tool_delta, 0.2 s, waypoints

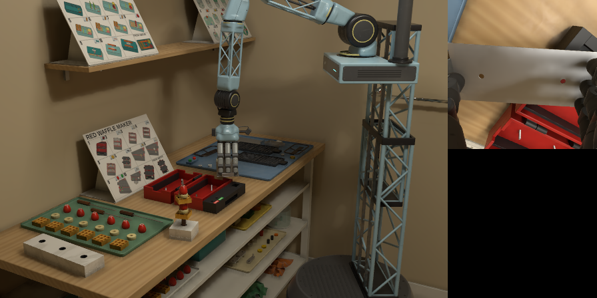R 14 716 2136, 0 100 1, 3 1 -100, 152, tips 0 -89 176, 30 89 178, 0 89 178, -30 89 178. Camera 825, 0 29 96, 100 0 0

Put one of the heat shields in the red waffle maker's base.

R431592496500501543500t500483492i500506497m500509496r500508497
